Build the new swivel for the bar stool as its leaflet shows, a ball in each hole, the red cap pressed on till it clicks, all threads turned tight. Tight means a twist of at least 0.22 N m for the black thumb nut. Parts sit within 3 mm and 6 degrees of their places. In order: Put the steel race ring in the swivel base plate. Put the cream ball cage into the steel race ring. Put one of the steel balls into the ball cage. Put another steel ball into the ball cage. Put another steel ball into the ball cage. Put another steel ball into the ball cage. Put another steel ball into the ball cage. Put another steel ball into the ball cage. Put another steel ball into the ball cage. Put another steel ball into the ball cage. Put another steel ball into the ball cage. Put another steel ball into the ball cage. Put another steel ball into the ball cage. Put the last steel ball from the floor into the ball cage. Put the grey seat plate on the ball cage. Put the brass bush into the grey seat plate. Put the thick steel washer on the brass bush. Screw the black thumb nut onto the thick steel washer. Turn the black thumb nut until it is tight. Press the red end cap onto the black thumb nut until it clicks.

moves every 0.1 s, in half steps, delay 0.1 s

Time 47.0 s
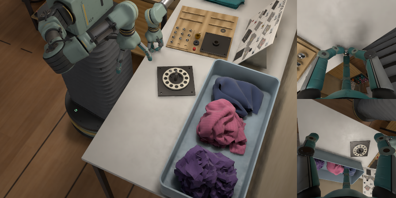C556 R469748467500600500557500582142t500418647i571541647m429541647e409710437 L496829552500600500438500421013t500514646i513493646m486492646e535751607

L503454486
L510440464
L520440433
L529452408
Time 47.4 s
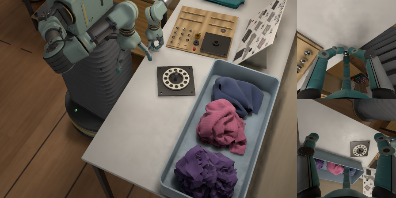C556 R469748467500600500557500582142t500418647i571541647m429541647e409710437 L497821548500600500438500421013t500514646i513493646m486492646e535745604

L534466387
L537474380
L537478378
L537480378
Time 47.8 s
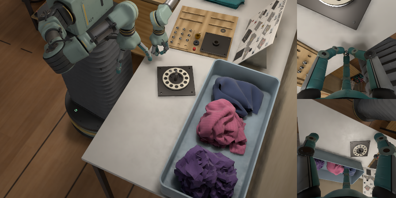C556 R469748466500600500557500582142t500418647i571541647m429541647e409710437 L504816529499600500438500421013t500514646i513493646m486492646e533741588

L536486383499500498500
L533498395
L525514420
L515532451
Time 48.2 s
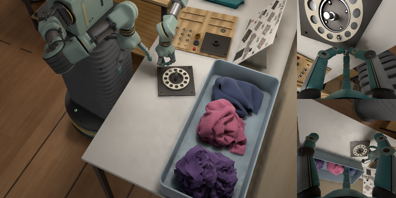C556 R469748466500600500557500582142t500418647i571541647m429541647e409709437 L510814508500600500438500421013t500514646i513493646m486492646e529741573

L507536478
L502532496
L501520502
hold
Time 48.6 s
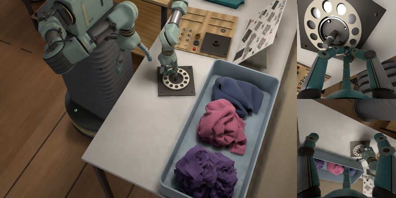C556 R469748466500600500557500582142t500418647i571541647m429541647e409709437 L512820504500600500438500421013t500514646i513493646m486492646e528745570

hold
hold
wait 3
L498496504
hold
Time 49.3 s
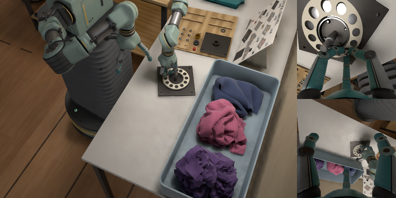C556 R469748466500600500557500582142t500418647i571541647m429541647e409710437 L512821504500600500438500421013t500514646i513493646m486492646e528745570

hold
hold
L499496503t500496498i494504497m507503497
L499492503t500499499i498501499m502501499
L499478503t500501500i501500500m499500500
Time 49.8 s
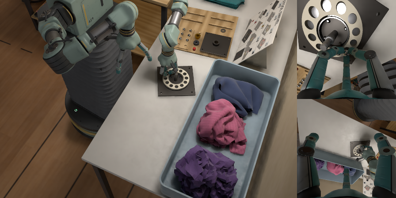C556 R469748466500600500557500582142t500418647i571541647m429541647e409710437 L512821504500600500438500421014t500514646i513493646m486492646e528745571

L500462507t500502500i502499500m498499500
L503450529500502500500t500503500i503498500m497498500
L508446558500506500500t500504500i504498500m496498500
L515460594500508500500t500504500i503498500m497498500
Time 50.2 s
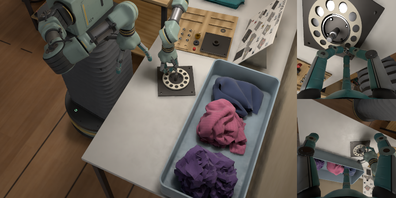C556 R469748466500600500557500582142t500418647i571541647m429541647e409710437 L512814508500600500437500422020t500517646i516491647m484491647e529740575

L521478616500510500500t500503500
L524494634500510500500t500502500
L523500637501512502500
L523502637501512502500
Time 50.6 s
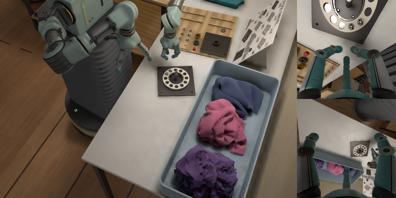C556 R469748467500600500557500582142t500418647i571541647m429541647e409710437 L516812529500600499432500426025t500521646i518490647m482489647e534737596

L522504635501512502500
L521506633500510500500
L519514627502510499500
L515528604502508499500
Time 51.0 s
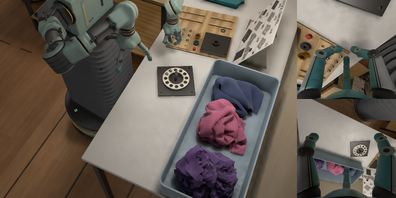C556 R469748467500600500557500582142t500418647i571541647m429541647e409710437 L520813553500600499428499431026t500521646i518490647m482489647e534737620

L512542574503506501500
L507544542501504502500
L502536518
L499520506
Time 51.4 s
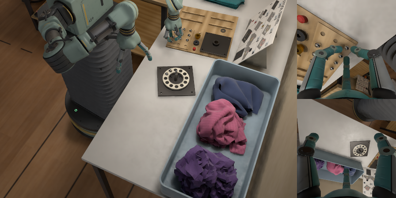C556 R469748467500600500557500582142t500418647i571541647m429541647e409710437 L522820562499600500425499433026t500521646i518490647m482489647e532741629

hold
hold
hold
hold
hold
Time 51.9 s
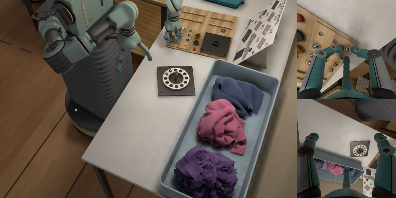C556 R469748467500600500557500582142t500418647i571541647m429541647e409710437 L522822562499600500425499433026t500521646i518490647m482489647e532741629

hold
hold
L499496498
hold
hold
L497498499
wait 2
L497516499t500495500i495502500m504502500
L497530499
L496528501t500495500m504503500
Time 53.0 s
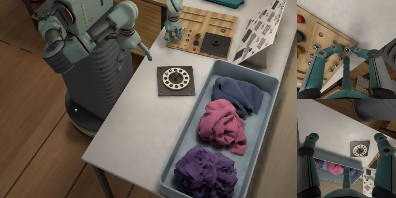C556 R469748467500600500557500582142t500418647i571541647m429541647e409710437 L522823562500600500425499433022t500519647i517490647m483490647e532743628

L497514502t500495500i495503500m505503500
Lt500495500i496503500
Lt500501500i496503500m501500500
Lt500497498i496503498m504502498
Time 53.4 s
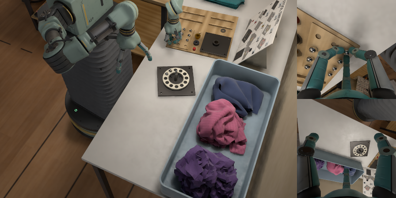C556 R469748467500600500557500582142t500418647i571541647m429541647e409710437 L522825562500600500426500433014t500515647i513492647m486492647e532743628

Lt500494496i492505495m508505495
Lt500492496m509505495
L496500501t500493497
L497484499
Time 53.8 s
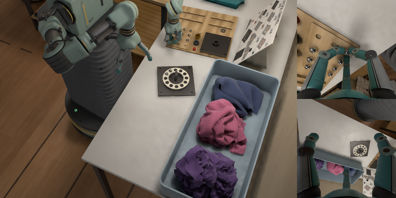C556 R469748467500600500557500582142t500418647i571541647m429541647e409710437 L522826562500600500426500433013t500515646i512493646m487493646e532744628

L497466495500498500500m507505496
L491448470500490500500
L487440441500478500500
L480452407502468499500
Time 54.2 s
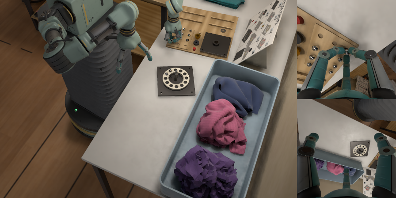C556 R469748467500600500557500582142t500418647i571541647m429541647e409710437 L522820559500600500428499431013t500515646i512493646m487493646e533740624

L477466385502462499500
L472480371500460500500
L471486369500458500500
L471488369500458500500
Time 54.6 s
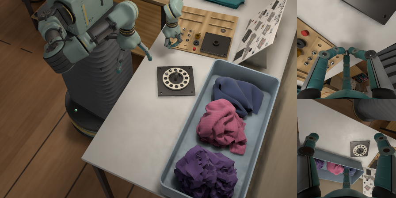C556 R469748467500600500557500582142t500418647i571541647m429541647e409710437 L518815539500600500445500416013t500515646i512493646m487493646e535740603

L471490369499458498500
L471490369497460499500
L472492371497460499500
L475500379499460498500
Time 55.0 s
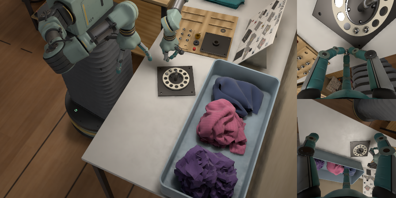C556 R469748467500600500557500582142t500418647i571541647m429541647e409709437 L513813516500600500468500405013t500515646i512493646m487493646e531742580

L477512392499462498500
L483526425499472498500
L490536456
L496536483
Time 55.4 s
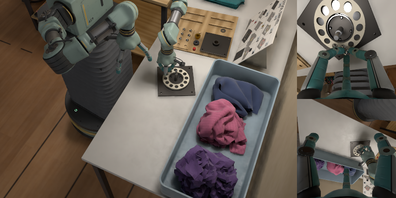C556 R469748466500600500557500582142t500418647i571541647m429541647e409709437 L510816498500600501488501401013t500515646i512493646m487493646e525746565

L498528497
L499514503
L499504503
hold
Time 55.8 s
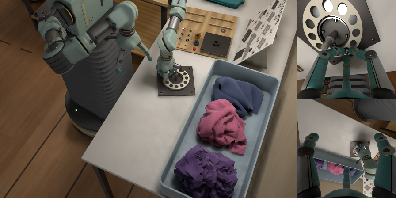C556 R469748467500600500557500582142t500418647i571541647m429541647e409709437 L509821497500600500489500401013t500515646i512493646m487493646e525749564

hold
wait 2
L499498506
hold
hold
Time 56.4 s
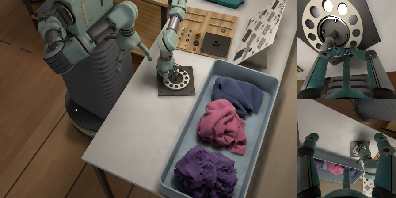C556 R469748466500600500557500582142t500418647i571541647m429541647e409710437 L510821497500600500489500401013t500515646i512493646m487493646e525749564

hold
L499496503t500495498i495503497m505504497
L499492503t500498499i498501499m502501499
L499480503t500501500i501500500m499500500
L502466506t500502500i502499500m498499500
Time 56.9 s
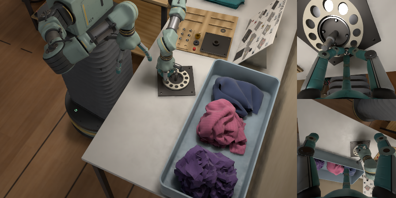C556 R469748466500600500557500582142t500418647i571541647m429541647e409710437 L510820497500600500489500401014t500515646i512492646m486492646e525748565

L511452524500502500500t500503500i503498500m497498500
L522448546t500504500i504498500m497498500
L536458574500506500500t500504500i504498500
L547474597500508500500
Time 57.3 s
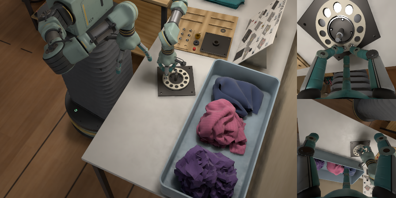C556 R469748466500600500557500582142t500418647i571541647m429541647e409710437 L513813503501600500488500401022t500519647i516491646m483490646e528742571

L554488611501508502500i502499500m499499500
L556496614501508502500
L556500614501508502500
L556500614500508500500
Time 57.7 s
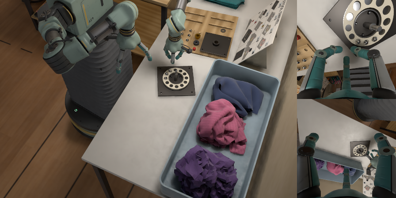C556 R469748467500600500557500582142t500418647i571541647m429541647e409710437 L523812523500600500483500402025t500521646i518490646m482490646e534740591

L555500615500508500500
L555500615500508500500
L556502614500508500500
L555504613500508500500
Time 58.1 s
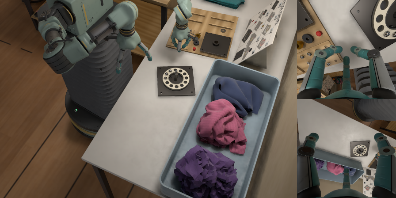C556 R469748467500600500557500582142t500418647i571541647m429541647e409710437 L533812543500600500478500402025t500521646i518490646m482489646e535739612

L556508610500508500500
L551516603502508499500
L540528584502506499500
L529538560
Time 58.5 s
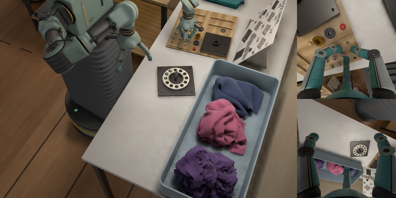C556 R469748467500600500557500582142t500418647i571541647m429541647e409710437 L542815561500600499473500404025t500521646i518490646m482489646e532740629

L514540534500502500500
L505532514
L499518503
hold
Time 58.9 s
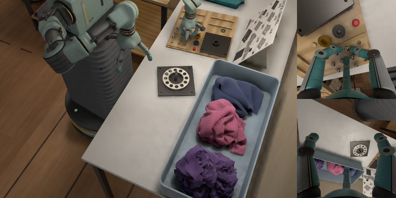C556 R470748467500600500557500582142t500418647i571541647m429541647e409710437 L544821565500600499472499404025t500521646i518490646m482489646e531743632

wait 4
L497498499
L496498498
hold
hold
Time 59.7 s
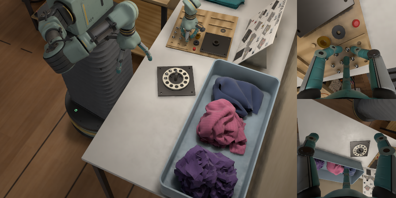C556 R469748467500600500557500582142t500418647i571541647m429541647e409710437 L544822565500600499472500404025t500521646i518490646m482489646e531743632

hold
L497514499t500496500i497502500m503502500
L496528498t500495500i496502500m504502500
L496526498i496502500m504502500
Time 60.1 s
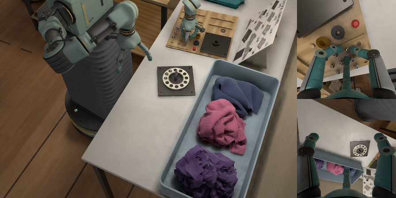C556 R469748467500600500557500582142t500418647i571541647m429541647e409710437 L544824564500600500472500404021t500518647i516491646m484490647e532745631

L497512499t500495500i496502500m504503500
Lt500495500i496502500m504503500
Lt500495500i496503500
Lt500498499i497502499m502502499
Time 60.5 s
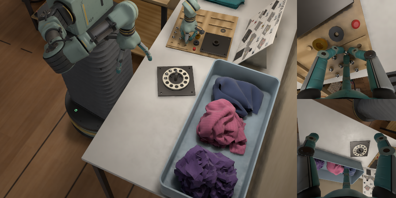C556 R469748467500600500557500582142t500418647i571541647m429541647e409710437 L544825564500600499472500404014t500514647i514492647m486492647e532745631

Lt500496497i493504496m506504496
Lt500494496i491505495m509505495
L498498501i492505495
L497482499m508504496
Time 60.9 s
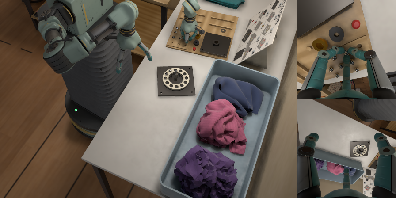C556 R469748467500600500557500582142t500418647i571541647m429541647e409710437 L544826564500600500472500404013t500514646i513492646m487493646e532746631

L495462496
L489430481500492500500
L480410460500484500500
L468408432500478500500
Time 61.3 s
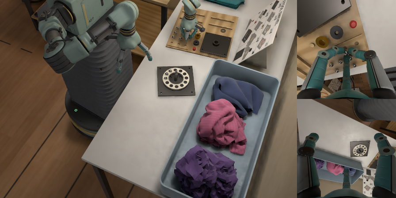C556 R470748467500600500557500582142t500418647i571541647m429541647e409710437 L543816561500600499476499403013t500514646i513493646m487493646e532741630

L458422410501474502500
L448442392501472502500
L445456385502470499500
L444468379502472499500
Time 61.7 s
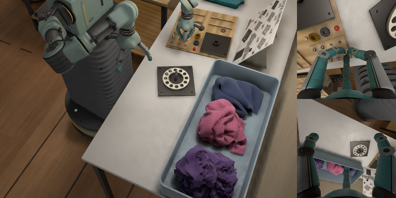C556 R469748467500600500557500582142t500418647i571541647m429541647e409710437 L535805544500600500493500400013t500514646i513493646m487493646e534736614

L443476377500472500500
L441482378498472501500
L442486380498472501500
L444490379500472500500
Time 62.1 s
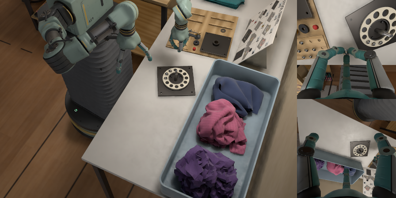C556 R469748467500600500557500582142t500418647i571541647m429541647e409709437 L525802522500600500510500400013t500514646i513493646m487493646e534736592

L444496379499472498500
L442510380499470498500
L445526385499470498500
L453552403500472500500
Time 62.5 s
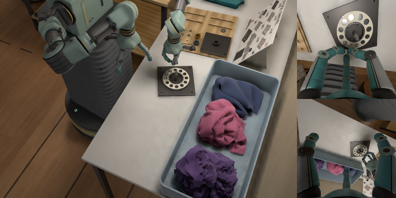C556 R469748466500600500557500582142t500418647i571541647m429541647e409709437 L516803501500600501527501404013t500514646i513493646m487493646e527738570

L465574427497474499500
L479580459497480499500
L489572481497488499500
L497550495
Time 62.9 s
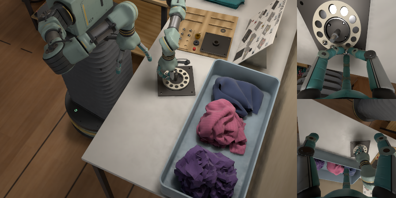C556 R469748466500600500557500582142t500418647i571541647m429541647e409709437 L511816490500600500540500408013t500514646i513493646m487493646e522748559

L498534501
hold
L499506503
hold
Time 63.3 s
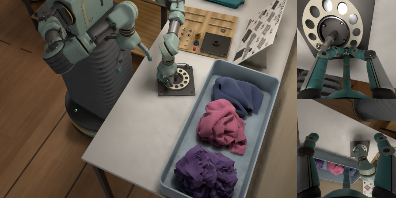C556 R469748466500600500557500582142t500418647i571541647m429541647e409709437 L511821490500600500540500408013t500514646i513493646m487493646e522751559

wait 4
L501496504
L502496506
hold
hold
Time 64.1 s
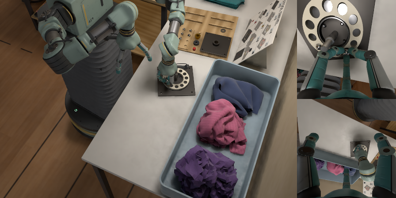C556 R469748466500600500557500582142t500418647i571541647m429541647e409710437 L511821490500600500540500408013t500514646i513493646m487493646e522751559

hold
Lt500496498i495503497m506503497
L498492504t500499499i498501499m502501499
L498480504t500501500i501500500m499500500
L499462506500498500500t500502500i502499500m498499500
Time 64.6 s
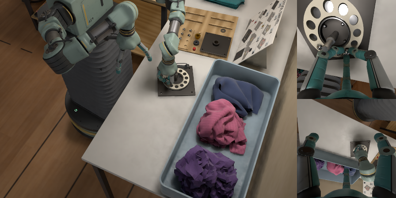C556 R469748466500600500557500582142t500418647i571541647m429541647e409710437 L511820490500600500540500408015t500515646i514492646m486492646e522750560

L502434511500492500500t500503500i503498500m497498500
L505410521500484500500t500504500i503498500m496498500
L512406545500476500500t500505500m497498500e522450539
L520420571500472500500i502499500e532466565
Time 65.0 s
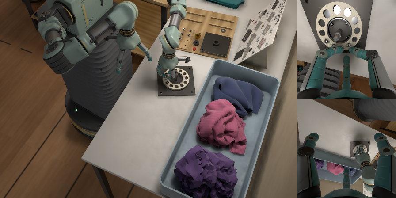C556 R469748466500600500557500582142t500418647i571541647m429541647e409710437 L512807493500600500547500412022t500519646i517490646m483490646e524742563

L529454599500470500500e540486591
L535482614500470500500
L536508623501470502500
L534516624501470502500
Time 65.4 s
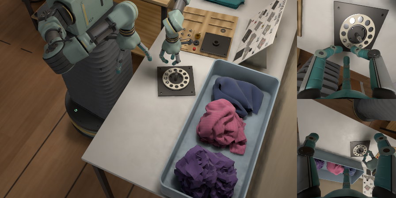C556 R469748467500600500557500582142t500418647i571541647m429541647e409710437 L518802512500600499563499422025t500521646i518490646m482490646e532740581

L534520624501468502500
L534520624500468500500
L536520623502470499500
L536520623502470499500
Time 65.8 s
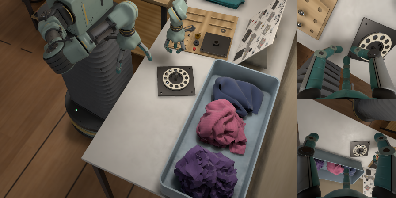C556 R469748467500600500557500582142t500418647i571541647m429541647e409710437 L524806533500600499576499436025t500521646i518490646m482490646e535744603

L536522623503470501500
L535522622500468500500
L534528620500470500500
L531534612500470500500
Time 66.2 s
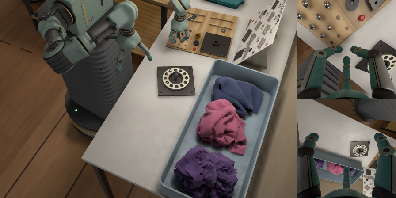C556 R469748467500600500557500582142t500418647i571541647m429541647e409710437 L531811555500600499587500451025t500521646i518490646m482490646e533746625

L526542591501476502500
L517548564500482500500
L509544535
L503534515502496499500
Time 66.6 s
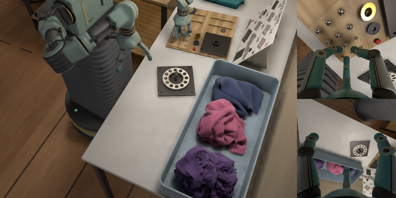C556 R469748467500600500557500582142t500418647i571541647m429541647e409710437 L535819568500600499592500462025t500521646i518490646m482490646e529750638

L499518503
hold
hold
hold
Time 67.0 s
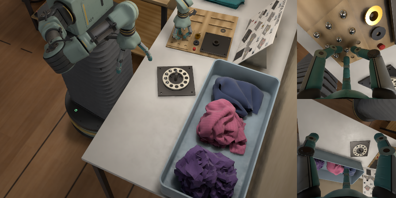C556 R469748467500600500557500582142t500418647i571541647m429541647e409710437 L535822568500600500593500462025t500521646i518490646m482490646e529752638

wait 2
L496498498
hold
L496498498
hold
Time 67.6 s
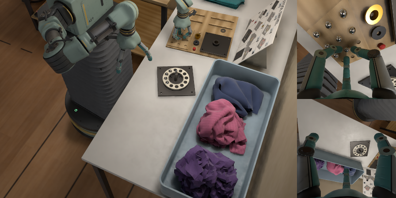C556 R469748467500600500557500582142t500418647i571541647m429541647e409710437 L535822568500600500593500462025t500521646i518490646m482490646e529752637

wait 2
L497514499t500496500i496502500m504502500
L497528499
L496528501t500496500m504502500
Lt500496500i496502500m504502500
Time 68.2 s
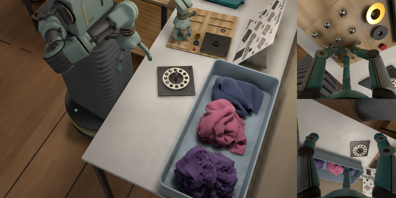C556 R469748467500600500557500582142t500418647i571541647m429541647e409710437 L535825568500600500593500462019t500517646i515491646m485491646e529754637

Lt500496500i496502500m504502500
Lt500501500i501500500m504502500
L498502501i501500500m502501500
Lt500496498i495503498m504502498
